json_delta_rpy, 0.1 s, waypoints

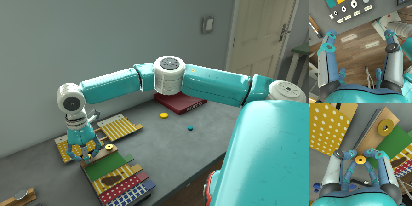R 556 -11 56, 1 1 -100, -79 61 0, 29, tips 0 -21 123, 20 0 124, 0 21 123, -22 0 123. L 429 358 320, 0 0 -100, 0 -100 0, 126, tips 0 73 123, 73 0 123, 0 -73 123, -73 0 123. Base. Camera 118 292 519, 43 -75 -50, -88 -48 -4

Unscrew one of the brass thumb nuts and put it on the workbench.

{"right": {"position": {"x": -0.3, "y": 0.2, "z": 0.9}, "rotation": {"roll": 0.0, "pitch": 0.9, "yaw": -49.6}, "grip": 0.24, "thumb": {"thumb_x": 0.0, "thumb_y": -0.6, "thumb_z": 0.0}, "index": {"index_x": 2.4, "index_y": 0.0, "index_z": -0.8}, "middle": {"middle_x": 0.0, "middle_y": 0.9, "middle_z": 0.0}, "ring": {"ring_x": 0.3, "ring_y": 0.0, "ring_z": 0.0}}, "left": {"position": {"x": 0.0, "y": -0.9, "z": 0.0}, "rotation": {"roll": -0.1, "pitch": -0.1, "yaw": 0.0}}}
